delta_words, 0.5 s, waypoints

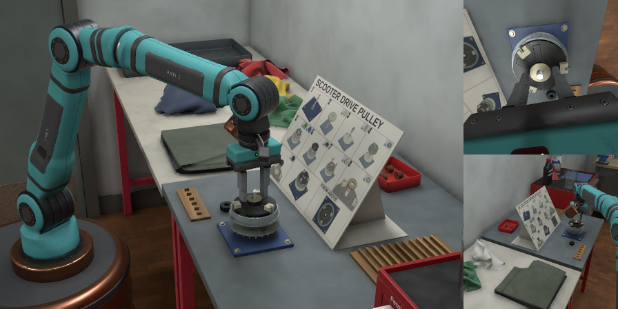R 43 674 1257, 0 100 0, -91 0 -42, 41. Base. Camera 786, 0 42 91, 100 1 0

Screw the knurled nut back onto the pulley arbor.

R left 1 up 17 away 3 tipaway 0 open 4 B500500500
